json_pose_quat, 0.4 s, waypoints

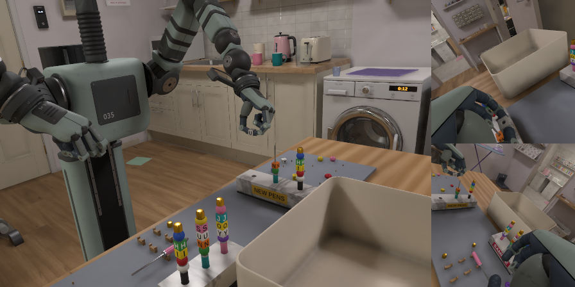R 470 -274 221, -14 32 -94, 91 42 0, 14, tips 14 21 90, 14 57 92, 5 37 62, -8 34 55. L 558 76 172, 2 -41 -91, -100 -2 -1, 4, tips 15 -26 90, 16 -49 92, 5 -38 53, -9 -36 47. Base. Camera 1002 -510 410, -66 68 -32, 74 67 -8
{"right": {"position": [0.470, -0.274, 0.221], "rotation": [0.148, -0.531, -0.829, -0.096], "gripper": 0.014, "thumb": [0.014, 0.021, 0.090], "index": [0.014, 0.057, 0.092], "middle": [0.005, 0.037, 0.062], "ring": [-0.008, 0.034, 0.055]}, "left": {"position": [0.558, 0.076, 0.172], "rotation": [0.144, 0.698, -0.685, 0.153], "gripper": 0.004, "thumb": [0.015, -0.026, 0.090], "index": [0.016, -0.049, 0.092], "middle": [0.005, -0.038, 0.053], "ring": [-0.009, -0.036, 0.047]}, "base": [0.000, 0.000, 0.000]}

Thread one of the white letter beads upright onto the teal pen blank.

{"right": {"thumb": [0.015, 0.021, 0.091], "index": [0.014, 0.057, 0.091], "middle": [0.005, 0.037, 0.063]}, "left": {"position": [0.599, 0.123, 0.153], "rotation": [0.139, 0.704, -0.678, 0.156], "gripper": 0.000, "thumb": [0.016, -0.032, 0.088], "index": [0.017, -0.043, 0.089], "ring": [-0.009, -0.035, 0.047]}}
